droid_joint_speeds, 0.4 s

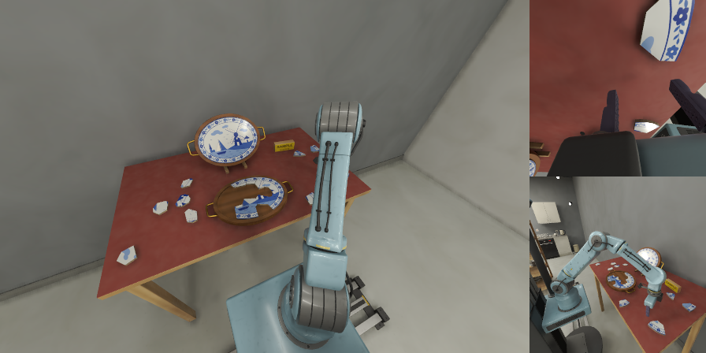R joints 32 43 -15 86 -4 62 -2, 493 -383 58, -1 0 -100, -91 -42 1, 65. Torso joints 474. Base. Camera 15 152 626, 66 -29 -69, -40 -92 0

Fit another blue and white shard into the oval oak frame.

[0.21, 0.20, -0.07, -0.35, 0.03, 0.20, 0.03, 0.09, 0.000, 0.000, 0.000, 0.000]
